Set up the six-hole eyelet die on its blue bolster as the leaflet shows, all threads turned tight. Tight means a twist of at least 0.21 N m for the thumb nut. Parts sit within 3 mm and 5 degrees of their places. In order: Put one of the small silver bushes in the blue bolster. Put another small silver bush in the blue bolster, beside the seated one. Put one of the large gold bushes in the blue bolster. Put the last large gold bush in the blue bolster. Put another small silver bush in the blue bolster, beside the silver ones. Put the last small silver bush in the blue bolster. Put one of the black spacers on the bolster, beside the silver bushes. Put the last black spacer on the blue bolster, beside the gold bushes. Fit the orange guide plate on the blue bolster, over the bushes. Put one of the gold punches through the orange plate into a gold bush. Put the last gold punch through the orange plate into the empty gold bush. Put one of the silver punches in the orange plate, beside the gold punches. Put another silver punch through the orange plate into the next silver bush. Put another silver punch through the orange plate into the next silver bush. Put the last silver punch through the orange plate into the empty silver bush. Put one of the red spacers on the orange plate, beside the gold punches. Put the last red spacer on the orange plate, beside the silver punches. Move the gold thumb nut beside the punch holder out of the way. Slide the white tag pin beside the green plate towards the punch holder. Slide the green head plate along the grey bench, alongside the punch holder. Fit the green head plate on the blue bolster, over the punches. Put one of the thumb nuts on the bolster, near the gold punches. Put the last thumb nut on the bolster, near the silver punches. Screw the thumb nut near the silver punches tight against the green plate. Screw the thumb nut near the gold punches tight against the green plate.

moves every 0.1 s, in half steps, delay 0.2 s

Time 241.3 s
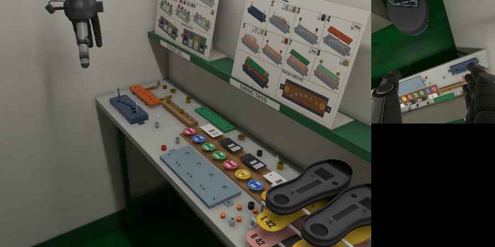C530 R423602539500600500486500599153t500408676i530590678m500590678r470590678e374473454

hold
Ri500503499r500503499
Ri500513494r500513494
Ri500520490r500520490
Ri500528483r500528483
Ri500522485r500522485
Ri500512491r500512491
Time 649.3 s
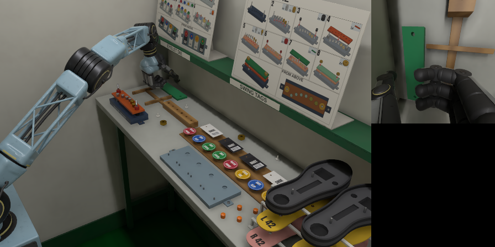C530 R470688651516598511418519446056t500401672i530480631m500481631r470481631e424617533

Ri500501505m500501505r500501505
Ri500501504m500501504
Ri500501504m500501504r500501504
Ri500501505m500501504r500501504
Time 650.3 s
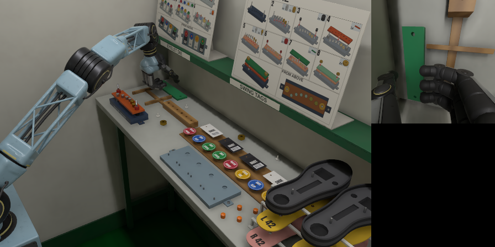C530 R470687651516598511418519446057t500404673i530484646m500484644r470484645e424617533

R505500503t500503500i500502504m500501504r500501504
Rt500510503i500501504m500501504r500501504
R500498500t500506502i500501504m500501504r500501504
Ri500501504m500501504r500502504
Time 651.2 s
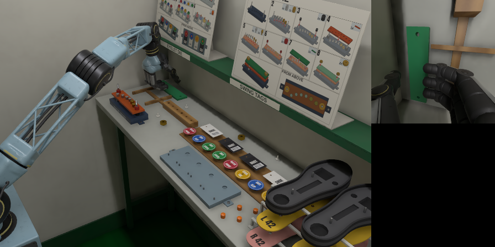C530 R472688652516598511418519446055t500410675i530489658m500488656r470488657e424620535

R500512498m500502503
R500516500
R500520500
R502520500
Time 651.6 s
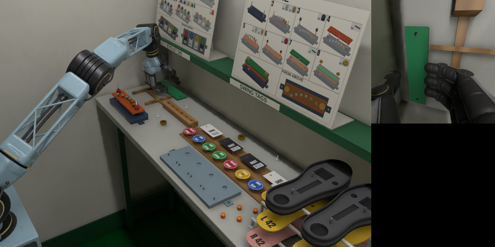C530 R472689652516598510418519446058t500410675i530491661m500490661r470491661e424620535

R500516498
R500510498
R502504500
R504502503
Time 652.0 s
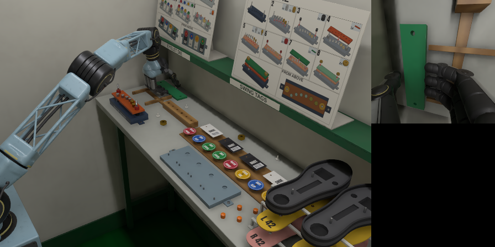C530 R472693652516598510418519446058t500410675i530491661m500491661r470491661e425621535

R505502503
R505502503
R505502503i500500501
R505504503
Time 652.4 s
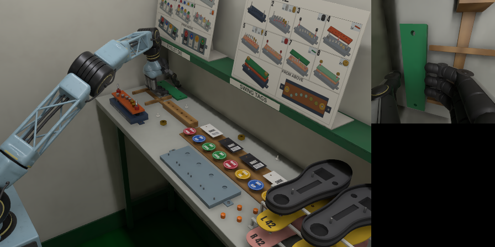C530 R473694652516598511418519446058t500410675i530491661m500491661r470491661e425621535

Rm500500501
R502504500
R500502500i500499500
hold
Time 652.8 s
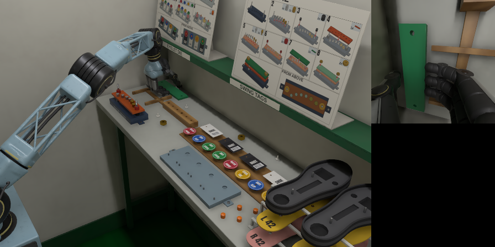C530 R474694653516598511418519446059t500410675i530491662m500491662r470491661e425623536

Ri500499499
R500502500i500500499
hold
Ri500501499
Ri500501500m500501500r500500501
hold
R500504500i500500501m500502500r500501501
hold
Rr500502501
Ri500500501m500501501
Rm500501502r500503502
Ri500500502m500500503
hold
Rt500508501i500501500m500499500r500499500
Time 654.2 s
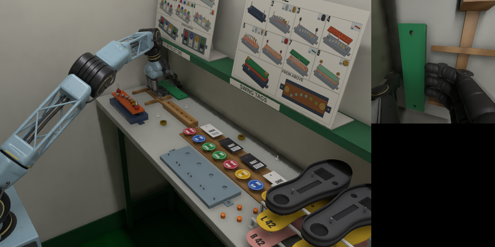C530 R474694653516598511418519446058t500410675i530490662m500491662r470491662e425623536

Rt500509502m500501499r500499500
Rt500509501i500502498m500501498r500499499
Rt500511501i500503499m500502499
Rt500513502m500502500r500501500
Rt500517502i500501501m500502501
Rt500521503i500500503m500501502r500501501
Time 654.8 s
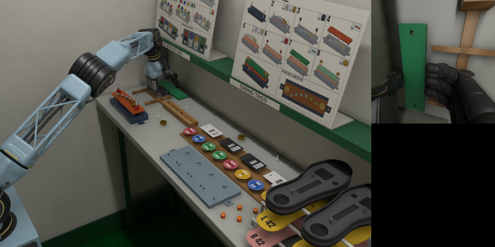C530 R474694653516598511418520446051t500417676i530492660m500491660r470491661e425622536

hold
Rt500516501i500496500m500497500r500497499
Rt500520501i500493498m500494498r500495498
Rt500521502m500493498r500493497
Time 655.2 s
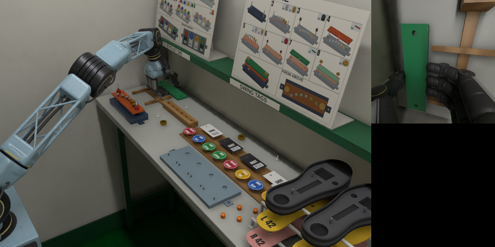C530 R474694653516598511418520446049t500422676i530494663m500494663r470493663e425622536

Ri500492498m500493498r500492497
Ri500492497m500492497r500492496
Ri500491495m500492495r500491494
R502504502
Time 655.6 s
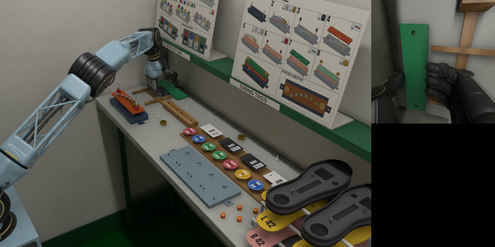C530 R474694653516598511418519446048t500421675i530493664m500492663r470492663e425622536

R502500502
hold
R500500500
hold
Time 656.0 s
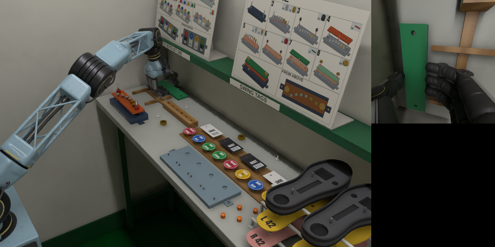C530 R474694653516598510418519446048t500421675i530492663m500492663r470492663e425623536

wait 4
R500498500
R500496500
R500492500
R500490500
R500488500
R500490500i500498497m500498497r500499498
R500490500m500498496r500498496
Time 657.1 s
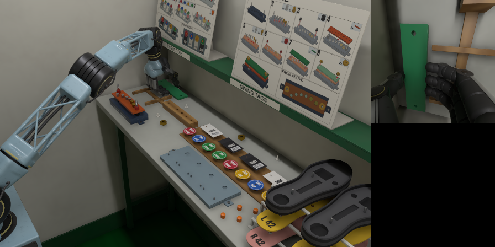C530 R474693653516598510418519446048t500421675i530492664m500492663r470492663e425623536

R500488500
R500486498i500494494m500493494r500494494
R500486498i500490493m500490493r500490494
R500486498500502498500i500490492r500491494
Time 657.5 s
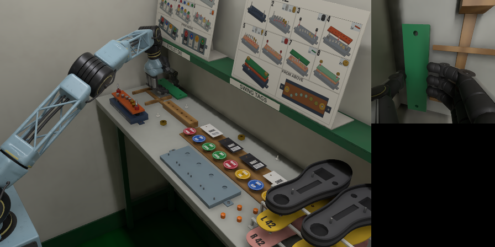C530 R474691653516598510418519446048t500424675i530496664m500495663r470495663e425623537

R500486500
R498488500
hold
hold
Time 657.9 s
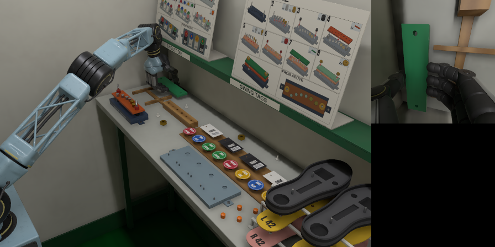C530 R474689653516598510418519446048t500423675i530495663m500495663r470494663e424622537

hold
R500494500
R500492498
R496488497
R491484492
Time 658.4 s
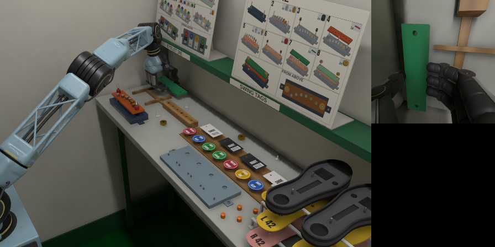C530 R474688653516598510418519446048t500423675i530495663m500494663r470494663e424622537

R472482480
R452480464500500500500
R437472438
R433464419498498502500e491408414
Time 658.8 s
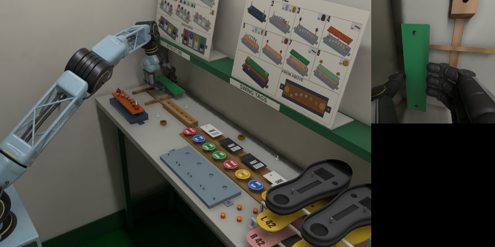C530 R470686650516598510418519446048t500423675i530495663m500494663r470494663e423618534

R433456402497498504500e487406405
R433452398497500505500
R434450396497500505500
R436452397
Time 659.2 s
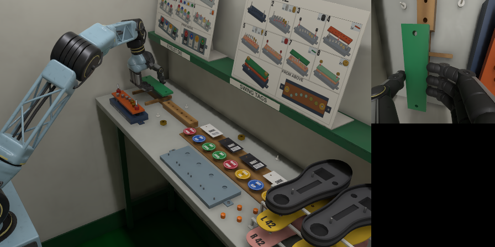C530 R456679634515598509418518446048t500423675i530495663m500494663r470494663e421600518

R443458409495500503500
R453464423
R466476448497500504500
R479484465
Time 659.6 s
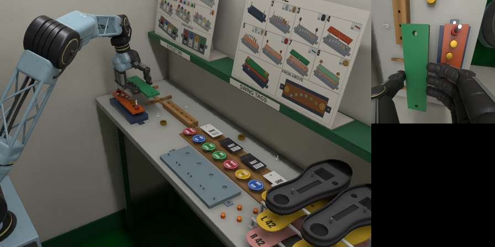C530 R444671614514599508418516445048t500423675i530495663m500494663r470494663e412583499

R492492482
hold
hold
hold
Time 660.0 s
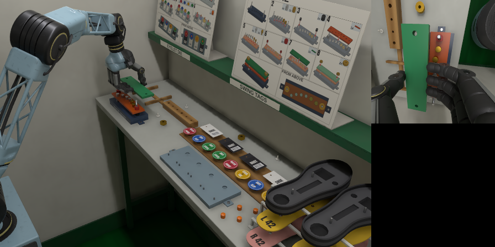C530 R440668608513599507418515445048t500423675i530495663m500494663r470494663e407577492

hold
R500496500
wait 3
R493498496
R484498490
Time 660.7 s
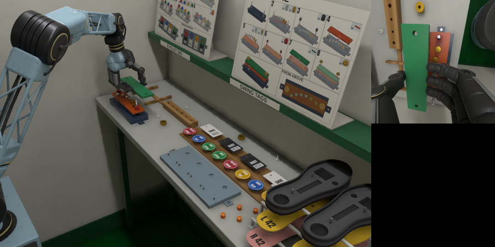C530 R440668608512599507418514445048t500423675i530495663m500494663r470494663e408577492

R473496484
R466498479498502500500
R466500479
R469500481
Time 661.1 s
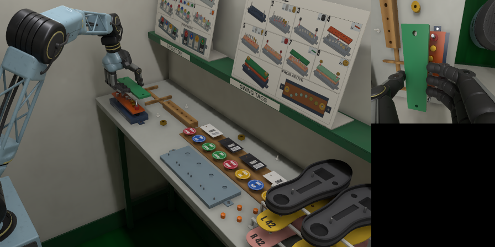C530 R436668606512599507418514445048t500423675i530495663m500494663r470494663e406576490

R481500486
R488500491
R495500497
hold
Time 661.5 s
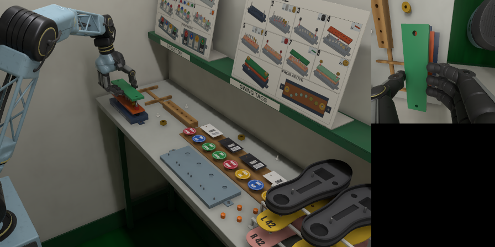C530 R431669602512599506417514446048t500423675i530495663m500494663r470494663e402573488

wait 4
R498500500
R498502500
R500504500
R500504500
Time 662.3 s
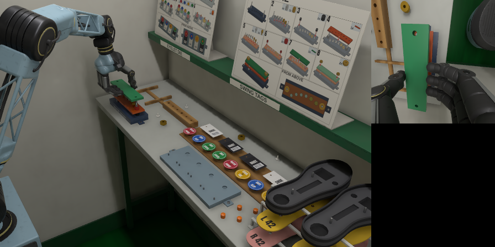C530 R430669602512599506417513446048t500423675i530495663m500494663r470494663e401573488

R500506500
R500506500
R500504498
R500502498
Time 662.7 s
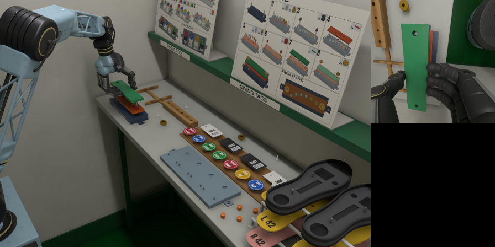C530 R430670602512599506417513446048t500423675i530494663m500494663r470494662e402573488

hold
hold
hold
hold
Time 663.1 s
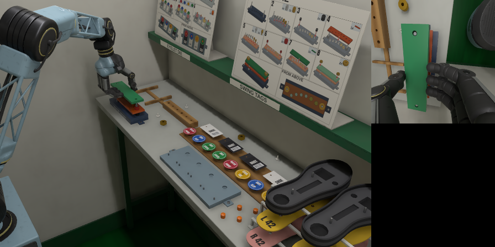C530 R430672602512599506417513446048t500423675i530494663m500494663r470494662e402573488

R498508500
R498520500
R500528500
R500524500
R500512500
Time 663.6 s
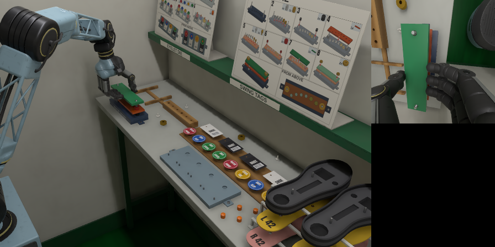C530 R430674602512599506417513446048t500423675i530494662m500494662r470494662e402574489

R498504500
hold
hold
hold
